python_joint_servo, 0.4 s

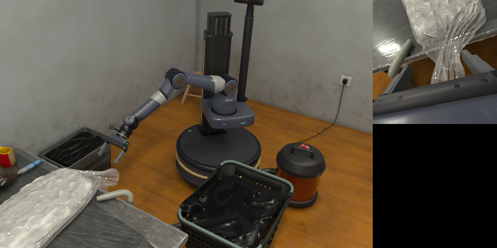R joints 72 77 44 72 21 95, 380 -726 138, 56 -60 -57, -73 -68 0, 110. Torso joints 162. Camera 1889 -658 1229, -83 19 -52, 21 98 2
arm.servo_j([1.251, 1.337, 0.762, 1.255, 0.367, 1.655])
arm.gripper.move(0.110)
torso.move(0.162)

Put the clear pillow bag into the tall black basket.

arm.servo_j([1.251, 1.322, 0.769, 1.236, 0.369, 1.677])
torso.move(0.122)
